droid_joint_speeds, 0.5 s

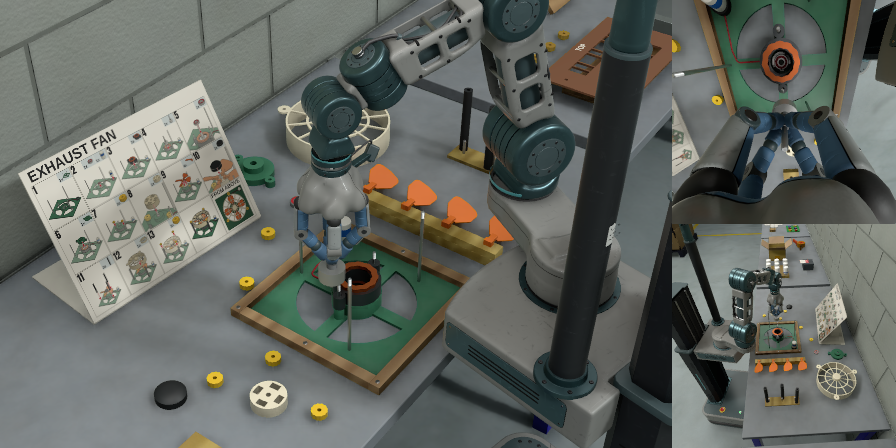R joints 21 -90 8 113 0 59 -73, 330 258 968, 0 1 -100, -80 60 0, 5, tips 0 -12 157, 13 0 157, 0 12 157, -11 0 157. Torso joints 578. Base. Camera -609 1089 2024, 58 -52 -63, -67 -74 0

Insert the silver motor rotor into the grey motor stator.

[0.26, -0.02, -0.05, 0.39, 0.02, -0.34, -0.36, 1.00, 0.000, 0.000, 0.000, 0.000, 0.000, 0.000, 0.000, 0.000, 0.000, 0.000, 0.000, 0.000, 0.000, 0.000, 0.000, 0.000]
